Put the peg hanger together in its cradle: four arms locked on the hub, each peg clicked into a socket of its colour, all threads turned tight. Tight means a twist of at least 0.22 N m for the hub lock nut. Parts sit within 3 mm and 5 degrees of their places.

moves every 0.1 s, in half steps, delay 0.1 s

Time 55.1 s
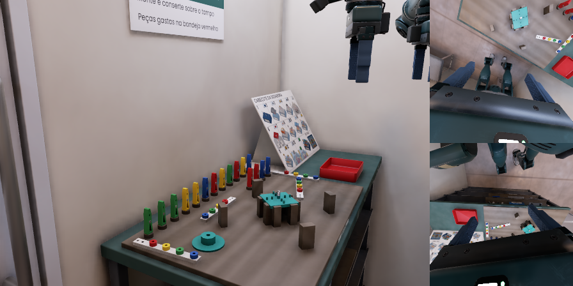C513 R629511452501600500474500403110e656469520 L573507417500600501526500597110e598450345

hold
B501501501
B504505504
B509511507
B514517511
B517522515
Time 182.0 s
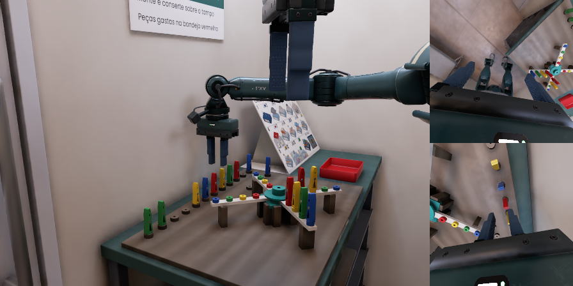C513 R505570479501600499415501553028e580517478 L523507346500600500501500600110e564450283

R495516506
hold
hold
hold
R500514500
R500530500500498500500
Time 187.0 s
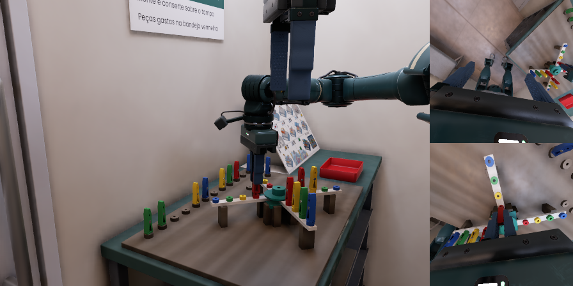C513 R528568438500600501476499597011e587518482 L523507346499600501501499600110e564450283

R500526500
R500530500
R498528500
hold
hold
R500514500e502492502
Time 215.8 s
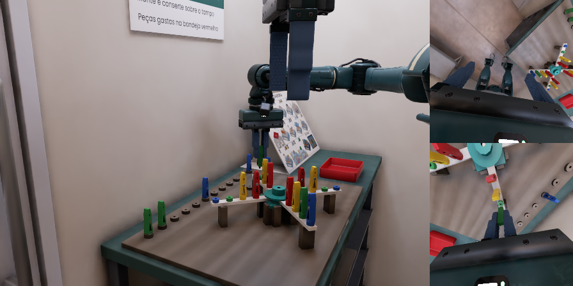C513 R536562471501600501403501477011e607510487 L523507346500600500501500600110e564450283

R500512500
hold
hold
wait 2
R498508500
R498514500
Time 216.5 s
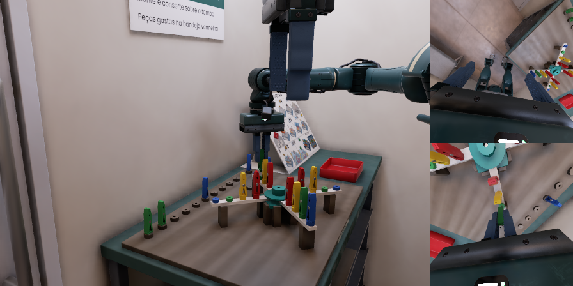C513 R536564471501600500403502477011e607510488 L523507346500600500501500600110e564450283

R500514500
R500510500
R500508500
R500506500
R500508500
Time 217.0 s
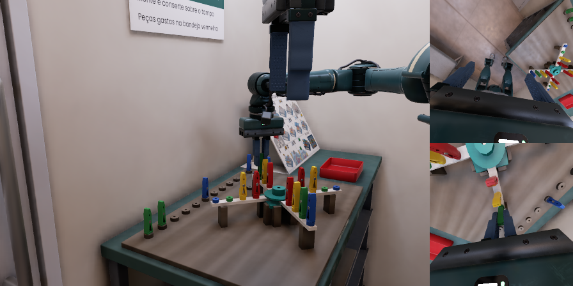C513 R536567471501600500403501477011e607511487 L523507346500600500501500600110e564450283

R500512500
R500516500
R500522502500500500500
R500526502
R500530500
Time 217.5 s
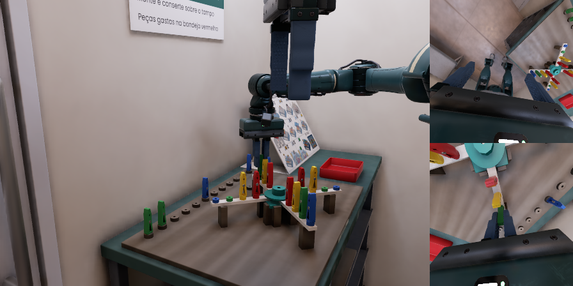C513 R536568471501600501403501477011e607511487 L523507346499600501501499600110e564450283

R500530500
hold
hold
R500512500
R500502500500500498517
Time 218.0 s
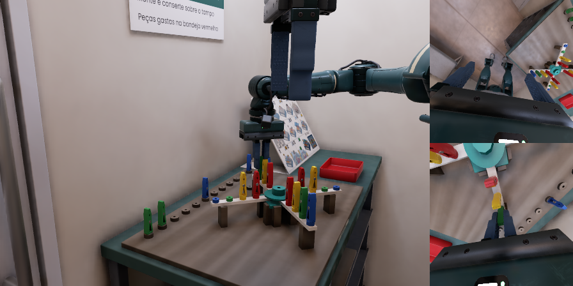C513 R536569471501600501403501477011e607511487 L523507346499600501501499600110e564450283

R500500500
hold
hold
R500498500
R500486502
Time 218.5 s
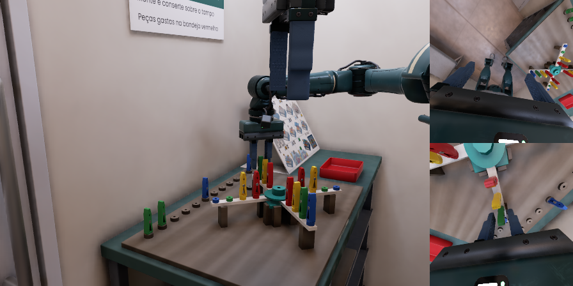C513 R536569471501600501403502477028e607511487 L523507346500600501501500600110e564450283

R500466502
R500436500
R494418499500504500500
R464438498500520500500
R432472496500538500500
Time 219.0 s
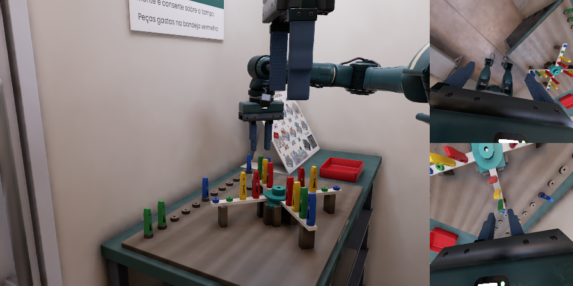C513 R534555471501600501402501480028e606510487 L523507346499600500501500600110e564450283

R414512496500550500500e420516481
R408540497500554500500e419522472
R406550497500554502500e415528466
R410556498500554502500e420524463
R414556498502550502500
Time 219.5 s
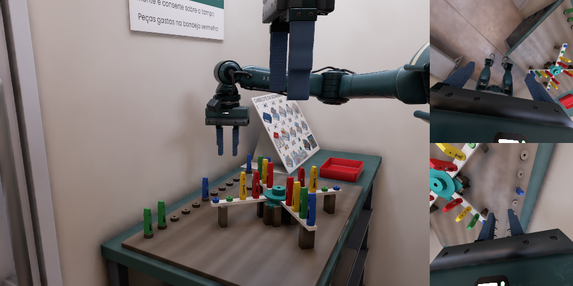C513 R510561470501600500404501527028e585516481 L523507346500600500501500600110e564449283

R426554497502542502500
R456544499502526502500
R484532502502512502500
R496518502
R500506500500500500500
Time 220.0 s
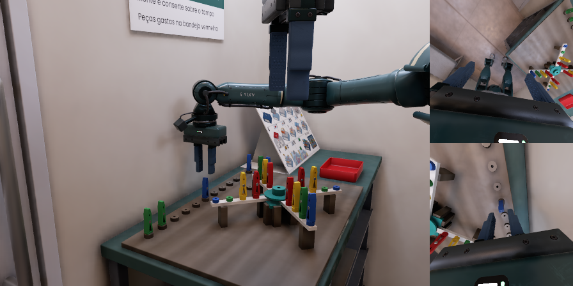C513 R497572470500600501415500552028e571520473 L523507346500600500501500600110e564450283

R500502500
hold
R500502500
R500514500500502500500
R500528500500504500500
R500542500500504500500
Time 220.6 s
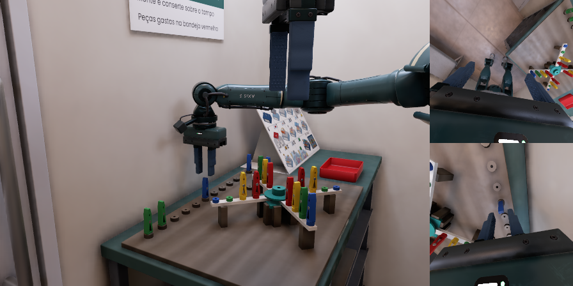C513 R497574470501600501415500552028e571521472 L523507346500600500501500600110e564450283

R500546500
R500536500
R500522500
R500512500
hold
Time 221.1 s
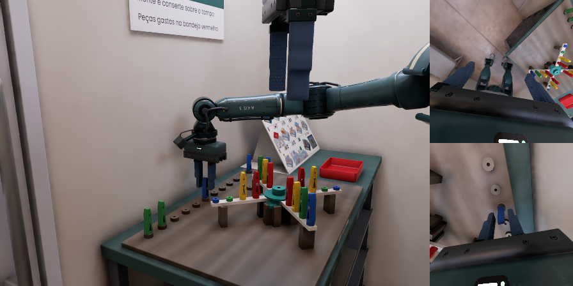C513 R497584470501600500416500554028e571525472 L523507346500600500501500600110e564450283

hold
R500498500500500500472
hold
hold
hold
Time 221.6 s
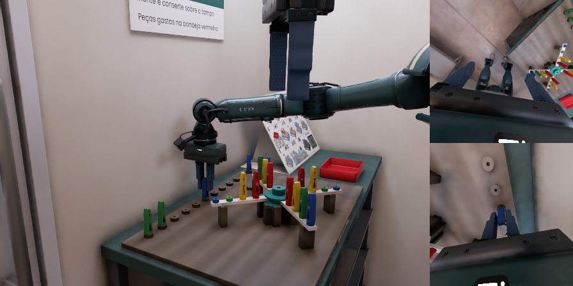C513 R497584470501600500416500554014e571525471 L523507346500600500501500600110e564450283

hold
hold
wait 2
R500484498
R501466490500506500500
R507454459500524500500
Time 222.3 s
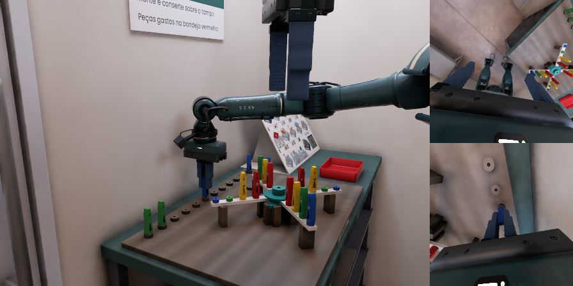C513 R497582470501600501416500554011e571524472 L523507346500600500501500600110e564450283

R515452423500544500500
R517448401500556500500
R518448397498560500500
R518450397498560500500
R519454404500556498500
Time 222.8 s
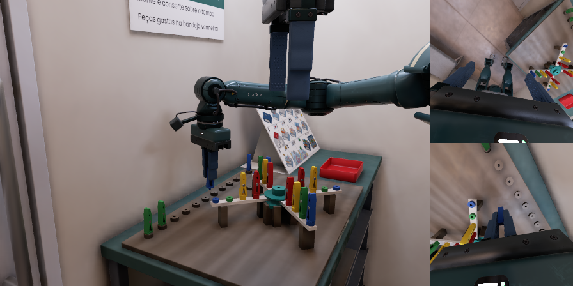C513 R501568447500600501448499586011e571522472 L523507346500600500501500600110e564450283

R515470423500544498500
R510490449498532500500
R505506474498518500500
R501514494
hold
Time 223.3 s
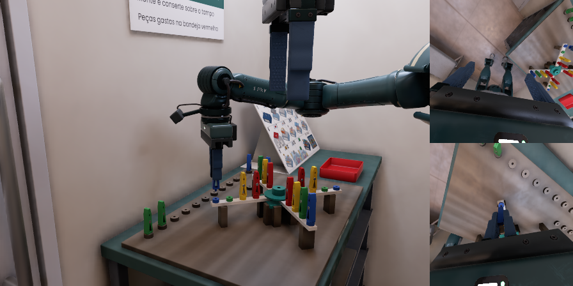C513 R504564432501600501477499597011e567522469 L523507346500600500501500600110e564450283

hold
R500500500
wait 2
R500508500
R500516500
R500516500
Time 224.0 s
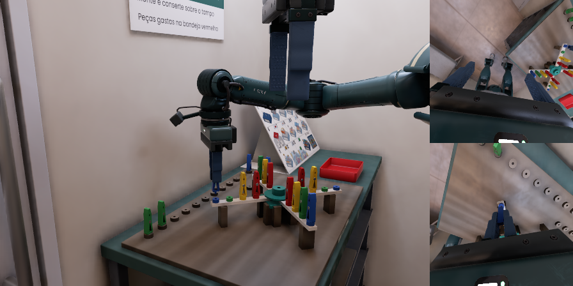C513 R504565432501600501477500597011e567523469 L523507346500600500501500600110e564450283

R500510500
R500508500
R500506500
R500508500
R500510500
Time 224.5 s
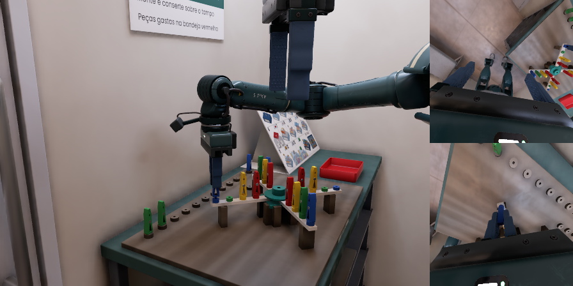C513 R504568432501600501477500597011e567524469 L523507346500600500501500600110e564450283

R500512500
R500514500
R500514500
hold
hold
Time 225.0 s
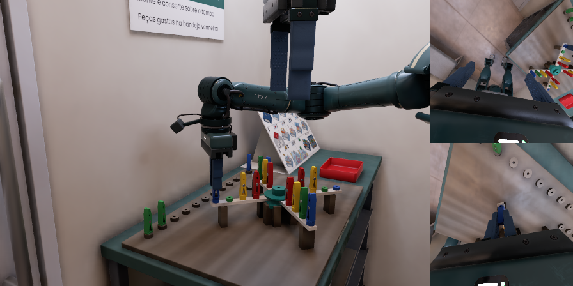C513 R504569432500600501477499597011e567524469 L523507346499600501501499600110e564450283

R498516500
R498522500
R500524500
R500522500
R500524500
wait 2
R498512500
R500502500500498500517
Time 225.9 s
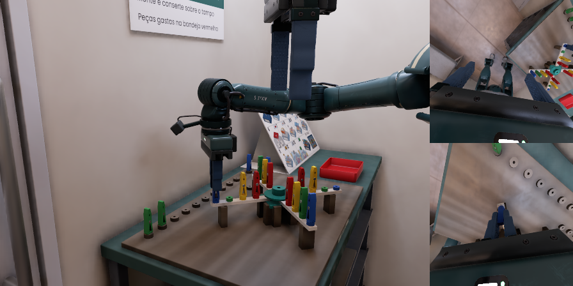C513 R504570432500600501477499597011e567525469 L524507346499600501501499600110e564450283

R500500500
hold
hold
R500496500
R498484500
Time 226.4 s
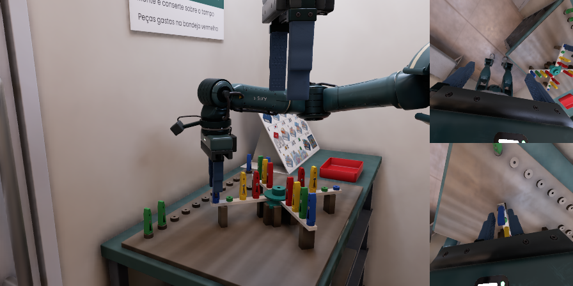C513 R504569432500600501476499597028e567525469 L523507346500600500501500600110e564450283

R498466500
R496438500500498500500
R490422499500492500500e483460494
R460454497500470500500e468464478
R430502496500450500500e452480458
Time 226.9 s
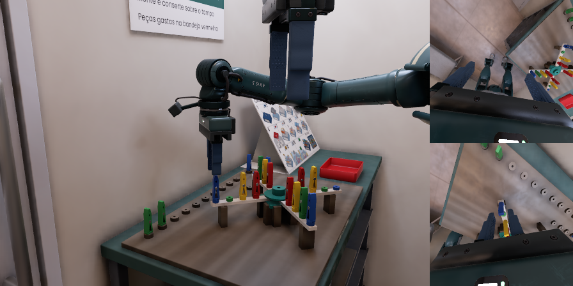C513 R503557432500600501474499596028e565519468 L523507346500600500501500600110e564450283

R414540494500440500500
R412558494500438500500
R416564494502440500500
R424558495502444502500
R442544495500458502500
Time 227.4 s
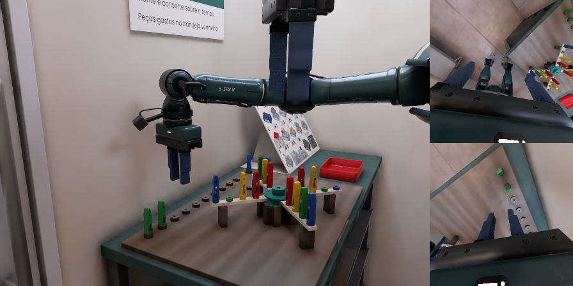C513 R481566431501600500429501570028e551518452 L523507346500600500501500600110e564450283

R464530498500472502500
R482514500
R494504501502496502500
hold
R500502500500500500500
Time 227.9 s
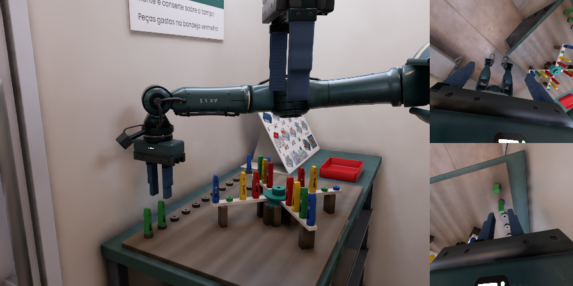C513 R472573430500600500414500552028e546518442 L523507346500600500501500600110e564450283

R500502500
hold
R500502500
R500514500500502500500
R500528500500504500500
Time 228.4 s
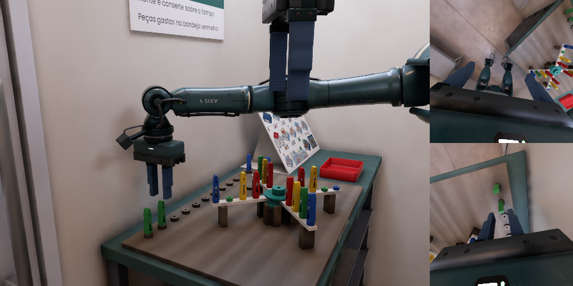C513 R472573430500600500414500552028e546518442 L523507346500600500501500600110e564450283

R500540500
R500546500
R500538500
R500524500
R500510500
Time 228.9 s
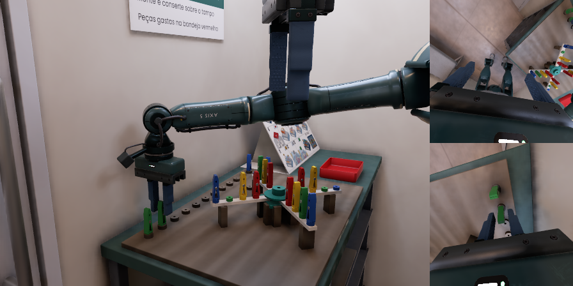C513 R472583430500600500415500553028e546523440 L523507346500600500501500600110e564450283

hold
R500500500
R500500500500500500472
hold
hold
hold
